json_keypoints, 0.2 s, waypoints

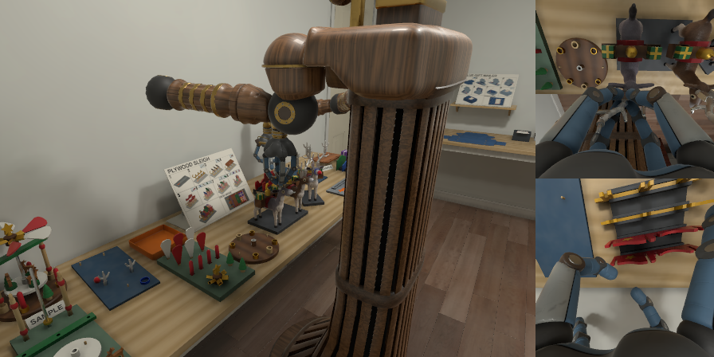R 745 -504 123, 0 0 -100, 71 71 0, 40, tips 0 -30 163, 146 0 158, 0 29 163, -144 0 159. L 338 -55 243, 0 -1 -100, 72 -70 1, 11, tips 0 16 179, 16 0 179, 0 -15 180, -16 0 179. Base. Camera -370 929 711, 58 -74 -35, -79 -61 -2
{"right": {"points": [745.6, -504.3, 243.0, 724.1, -525.5, 123.1, 766.3, -483.4, 122.9], "thumb": [0.0, -29.8, 162.6], "index": [145.8, -0.1, 157.6], "middle": [-0.2, 29.4, 162.8], "ring": [-144.1, 0.2, 159.3]}, "left": {"points": [338.0, -53.5, 363.1, 349.5, -66.1, 243.3, 327.1, -44.2, 242.9], "thumb": [0.0, 16.1, 179.5], "index": [16.2, 0.3, 179.5], "middle": [-0.1, -14.9, 179.6], "ring": [-15.9, 0.1, 178.6]}, "base": [0.0, 0.0, 0.000]}

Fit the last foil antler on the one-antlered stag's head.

{"right": {"points": [745.6, -504.3, 243.0, 724.1, -525.6, 123.1, 766.2, -483.6, 122.8], "thumb": [0.0, -29.7, 162.6], "index": [145.7, -0.1, 158.0], "middle": [-0.2, 29.3, 162.8], "ring": [-146.5, 0.4, 157.7]}, "left": {"points": [338.6, -52.7, 361.1, 346.1, -61.3, 241.2, 331.8, -47.4, 241.0], "thumb": [0.0, 7.2, 174.7], "index": [5.4, 0.9, 174.1], "middle": [1.6, -4.0, 173.7], "ring": [-8.8, 1.0, 174.6]}, "base": [0.0, -0.1, 0.000]}
